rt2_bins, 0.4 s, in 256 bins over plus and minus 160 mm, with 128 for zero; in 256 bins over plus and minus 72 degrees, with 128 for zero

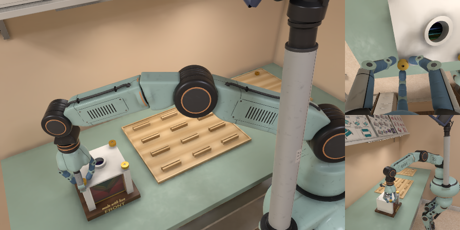R 321 601 158, 0 0 -100, -62 -79 -1, 33, tips 0 -24 146, 21 12 147, -21 12 146. Base. Camera -338 625 876, 69 -37 -62, -49 -87 -4

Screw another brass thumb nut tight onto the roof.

0 128 128 128 128 128 129 203 128 130 128 125 127 127 130 128 128 128 128 128
